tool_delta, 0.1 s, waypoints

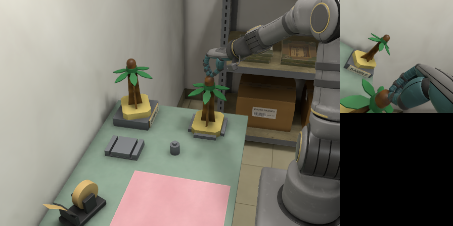R 108 612 1034, -17 97 17, -69 -24 68, 2, tips 13 35 102, 17 47 104, 3 51 104. Base. Camera 1586, -2 59 81, 100 3 0

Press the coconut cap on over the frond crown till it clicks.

R500501498499500500498t501502499i500498499m500500500 B500500500
